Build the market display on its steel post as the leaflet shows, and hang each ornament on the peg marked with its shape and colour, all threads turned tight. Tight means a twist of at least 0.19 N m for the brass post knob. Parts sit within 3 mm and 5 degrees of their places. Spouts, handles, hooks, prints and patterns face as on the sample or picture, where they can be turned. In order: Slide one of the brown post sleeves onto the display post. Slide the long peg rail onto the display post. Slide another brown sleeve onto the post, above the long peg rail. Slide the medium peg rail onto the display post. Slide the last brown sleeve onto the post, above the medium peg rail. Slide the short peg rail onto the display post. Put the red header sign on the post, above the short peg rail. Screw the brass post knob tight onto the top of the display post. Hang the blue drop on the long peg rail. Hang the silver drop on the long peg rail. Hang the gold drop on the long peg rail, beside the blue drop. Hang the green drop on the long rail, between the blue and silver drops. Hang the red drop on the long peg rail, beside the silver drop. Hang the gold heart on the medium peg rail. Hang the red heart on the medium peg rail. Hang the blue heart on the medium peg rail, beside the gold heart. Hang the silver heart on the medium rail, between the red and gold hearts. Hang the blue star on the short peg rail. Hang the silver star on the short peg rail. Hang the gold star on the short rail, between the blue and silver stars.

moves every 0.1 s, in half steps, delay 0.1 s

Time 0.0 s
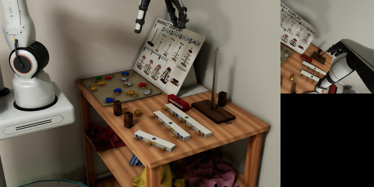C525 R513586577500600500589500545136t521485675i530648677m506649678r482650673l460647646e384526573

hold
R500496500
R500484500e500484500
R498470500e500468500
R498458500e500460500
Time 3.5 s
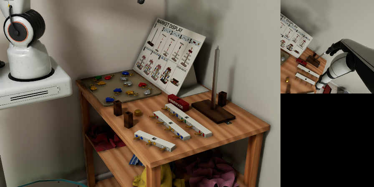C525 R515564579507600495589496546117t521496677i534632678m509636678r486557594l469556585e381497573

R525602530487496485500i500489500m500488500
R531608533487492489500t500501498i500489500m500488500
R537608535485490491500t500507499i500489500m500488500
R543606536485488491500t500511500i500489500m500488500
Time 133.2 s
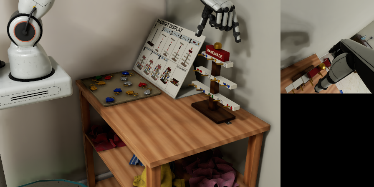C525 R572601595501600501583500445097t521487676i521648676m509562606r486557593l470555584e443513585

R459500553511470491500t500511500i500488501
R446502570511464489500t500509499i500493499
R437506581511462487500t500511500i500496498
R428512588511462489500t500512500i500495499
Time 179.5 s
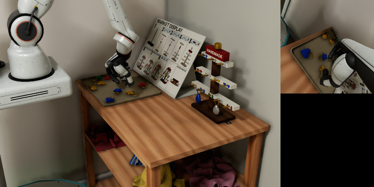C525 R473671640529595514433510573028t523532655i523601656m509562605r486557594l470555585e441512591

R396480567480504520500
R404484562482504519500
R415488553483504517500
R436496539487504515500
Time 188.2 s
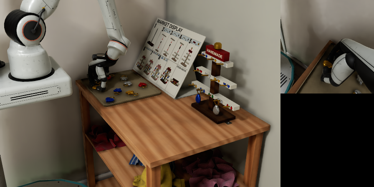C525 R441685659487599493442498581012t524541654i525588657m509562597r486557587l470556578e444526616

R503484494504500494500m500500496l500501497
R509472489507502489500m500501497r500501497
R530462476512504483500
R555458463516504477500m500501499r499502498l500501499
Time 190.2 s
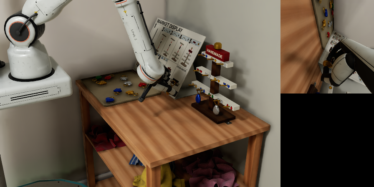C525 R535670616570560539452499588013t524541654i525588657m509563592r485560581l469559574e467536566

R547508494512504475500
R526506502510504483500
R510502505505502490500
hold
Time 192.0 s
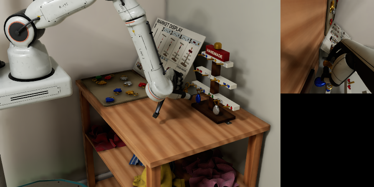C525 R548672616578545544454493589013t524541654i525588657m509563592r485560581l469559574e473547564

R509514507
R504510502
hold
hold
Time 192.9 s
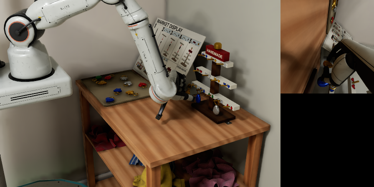C525 R549675617578545544454493589013t523541655i525589657m509563592r485560581l469559574e474549565

Rt500498500i500502500
Rt500497500i500503500
R498498500t500495500i500507500m500500502r500499502l500499502
Rt499491502i499511499m500499507l501498505
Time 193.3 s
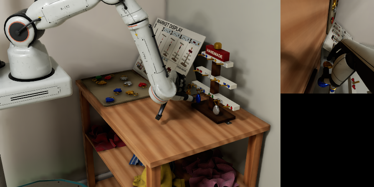C525 R549675617578545544454493589019t523538655i525593657m509563592r485560582l469559574e474549564

Rt500494500m500499510r501496505l500499505
Rm500499509r500498508l500500505
Ri499501500m500500506l500500504
Rm500500504r500501505
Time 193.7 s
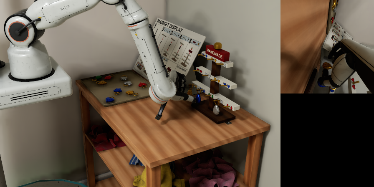C525 R549675617578545544454493589028t523532655i524601656m509562602r486556589l469557580e474549564

Rr500500503l501500502
Rr500500503l501499502
R496498500
R488496495
R477494490l501499501
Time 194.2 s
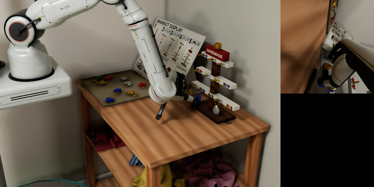C525 R549675617578545544454493589029t523532655i523601656m509562605r486557594l470556584e474549564

R465492487496496502500
R457488490492492503500
R442484503485488509500
R426482522479484512500
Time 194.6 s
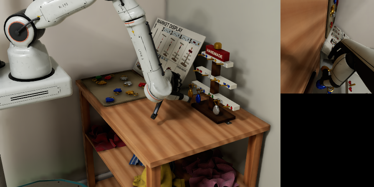C525 R540673615575549545451496587029t523532655i523601656m509562605r486557594l470555584e470542564

R414480547475480514500
R408480566473480516500
R407480574472480518500
R407480578474480518500
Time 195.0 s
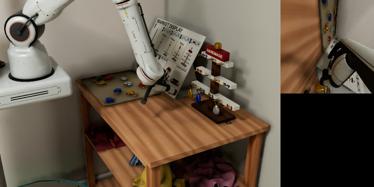C525 R521670626563564544439506579029t523532655i523601656m509562605r486557594l470555584e460527575

R407480580477480516500
R407482580479480514500
R403482580481480514500
R403482578481480512500
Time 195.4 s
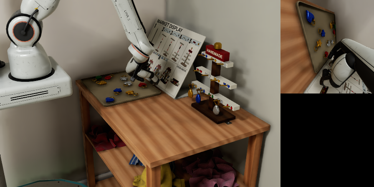C525 R500667643549578539427512568029t523532655i523601656m509562605r486557594l470555584e448517588

R401480578483480513500
R401482574483480513500
R397484573483480513500
R398488571483480511500
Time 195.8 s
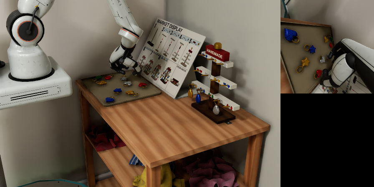C525 R478664659537587533418515554029t523532655i523601656m509562605r486557594l470555584e436512599

R396492569483480511500
R398496566485480511500
R407506556485480511500
R424516544487482511500
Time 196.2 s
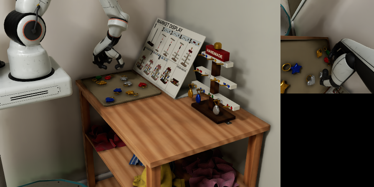C525 R455664674528593525410516540029t523532655i523601656m509562605r486557594l470555584e428512609

R451524528491488509500
R477526514496492506500
R494516503498496504500
R498504498
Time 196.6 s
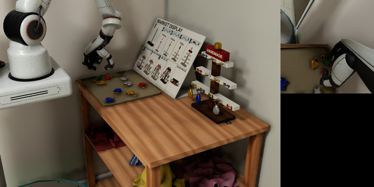C525 R446668679522595520406515531029t523532655i523601656m509562605r486557594l470555584e428515615

hold
hold
hold
hold
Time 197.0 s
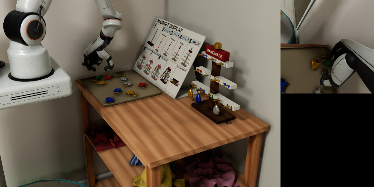C525 R446669679521596520406514531029t523532655i523601656m509562605r486557594l470555584e428516616

R500498496
R503498494
hold
hold
hold
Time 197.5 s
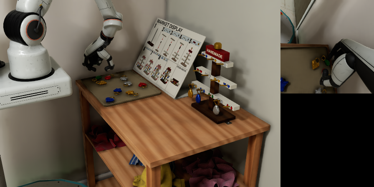C525 R446669679521596520406514531029t523532655i523601656m509562605r486557594l470555584e429516616

Rt499496507i499504507
Rt496493515i498510518
Rt498491519i498512520
Rt501493514
Rt502496507
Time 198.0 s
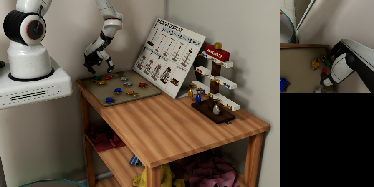C525 R446669679521596520406514531045t521522674i521614677m509562605r486557594l470555584e429516616

hold
hold
Rt500498500
Rt499498500
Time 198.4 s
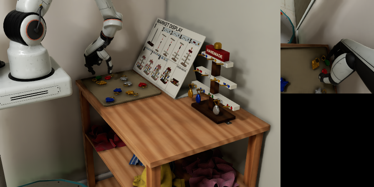C525 R446669679521596520406514531046t522520676i521614678m509562605r486557594l470555584e429516616

hold
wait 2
R500502498
R504512498
R504520498
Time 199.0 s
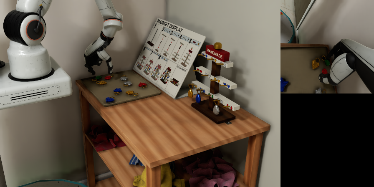C525 R446670679521596520406514531048t522519676i521614678m509562605r486557594l470555584e429516616

R502524498
R500524498
R502522500
R502514500
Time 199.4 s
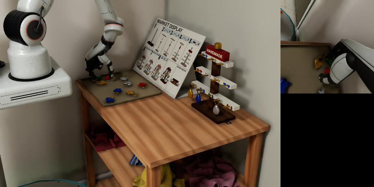C525 R447675679521596520406514531048t522519676i521614678m509562605r486557594l470555584e431520619

hold
R497498492
R494498481
R490498471
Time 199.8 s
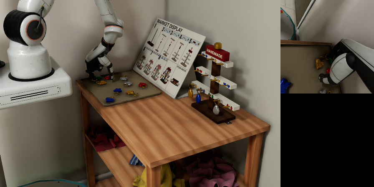C525 R447677678521596520406514531047t521519676i521614678m509562605r486557594l470555584e432521619

R489498465
R491498467
R492498471
R494498479
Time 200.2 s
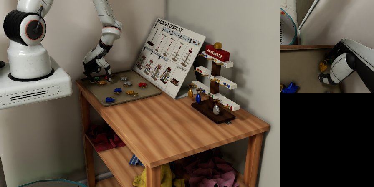C525 R445677671521596520406514531047t521519676i521614678m509562605r486557594l470555584e432518616

hold
hold
hold
R494488501506498501500t500503496i500494492
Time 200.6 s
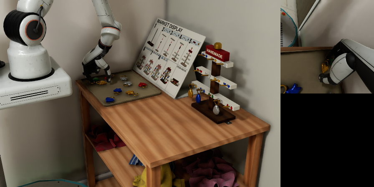C525 R444677670521596520406514531047t521519676i521614678m509562605r486557594l470555584e432518616

R489478509514496503500t501509488i502489482
R484476525522490506500t502512479i503488480
R478484540530486507500t500506488i502492487
R480498546532484507500t500502492i500497495
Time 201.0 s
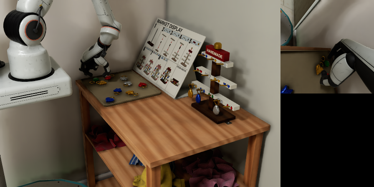C525 R441673677516592535404507526028t523531658i524600657m509562605r486557594l470555584e432517615

R484508543529482509500t500504496i499502501
R493512532523484508500t501504496i500499500
R499514516516490505500t502503497
R500508504508494503500t501501499
